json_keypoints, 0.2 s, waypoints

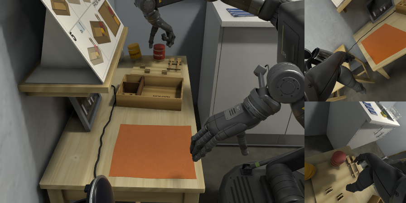R 556 -336 119, 9 4 -99, -86 -50 -10, 79, tips 15 0 125, 24 94 125, 6 94 126, -10 41 65, -21 39 59. L 402 432 158, 0 0 -100, -100 0 0, 96, tips 15 12 123, 21 -106 124, 4 -106 125, -13 -107 122, -28 -104 102. Base. Camera 542 985 641, 3 -85 -53, -100 -4 0
{"right": {"points": [544.3, -341.0, 238.0, 598.3, -311.1, 123.7, 512.9, -361.2, 113.6], "thumb": [15.1, -0.5, 124.5], "index": [24.1, 93.7, 125.0], "middle": [6.1, 94.2, 125.6], "ring": [-10.1, 40.7, 65.5], "little": [-21.3, 39.5, 59.2]}, "left": {"points": [402.7, 431.9, 278.3, 344.5, 431.7, 158.4, 460.5, 431.7, 158.2], "thumb": [15.0, 12.0, 123.1], "index": [21.1, -105.7, 124.2], "middle": [4.0, -106.2, 125.3], "ring": [-12.6, -106.9, 121.5], "little": [-28.1, -104.4, 102.2]}, "base": [0.0, 0.0, 0.000]}

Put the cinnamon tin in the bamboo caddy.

{"right": {"points": [553.0, -382.2, 234.9, 590.3, -340.8, 117.4, 525.0, -417.0, 112.7], "thumb": [15.2, -1.1, 124.9], "index": [24.0, 93.9, 124.9], "middle": [6.0, 94.0, 124.8], "ring": [-10.1, 40.8, 65.6], "little": [-21.7, 39.4, 58.4]}, "left": {"points": [402.9, 431.7, 278.1, 344.7, 431.6, 158.2, 460.7, 431.6, 158.1]}, "base": [0.0, -0.3, 0.000]}
